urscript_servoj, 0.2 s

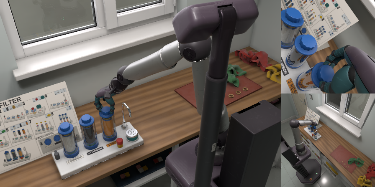R joints -43 16 -15 111 19 18 -19, 473 263 1003, 0 0 -100, 84 54 0, 35, tips 14 21 124, 24 71 125, 6 71 125, -10 42 59, -22 41 53. Torso joints 666. Base. Camera -507 595 1868, 70 -37 -61, -49 -87 -4
servoj([-0.7431, 0.2828, -0.2548, 1.9318, 0.3397, 0.3067, -0.3354])
rq_move(161)
set_thumb([0.014, 0.021, 0.124])
set_index([0.024, 0.071, 0.125])
set_middle([0.006, 0.071, 0.125])
set_ring([-0.010, 0.042, 0.059])
set_little([-0.022, 0.041, 0.053])
set_torso([0.666])
set_base([0.000, 0.000, 0.0000])

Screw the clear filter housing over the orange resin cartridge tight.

servoj([-1.1725, 0.3434, -0.6585, 1.9336, 0.0332, 0.3167, 0.3117])
rq_move(202)
set_thumb([0.016, 0.037, 0.121])
set_index([0.023, 0.064, 0.124])
set_middle([0.006, 0.063, 0.123])
set_ring([-0.010, 0.043, 0.057])
set_little([-0.022, 0.041, 0.052])
set_base([0.000, 0.000, -0.0001])
